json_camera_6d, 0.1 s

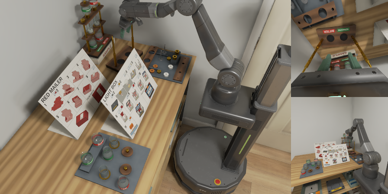R -127 -396 1548, -22 52 82, -54 64 -55, 53. Base. Camera 1165, 0 -65 -76
{"arm": {"position": [-0.127, -0.396, 1.548], "rotation": [0.811, 0.566, -0.149, -0.545, 0.636, -0.547], "gripper": 0.053}, "base": [0.000, 0.000, 0.000]}

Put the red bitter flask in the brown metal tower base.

{"arm": {"position": [-0.108, -0.402, 1.492], "rotation": [0.800, 0.574, -0.177, -0.567, 0.625, -0.537], "gripper": 0.053}, "base": [0.000, 0.000, 0.000]}
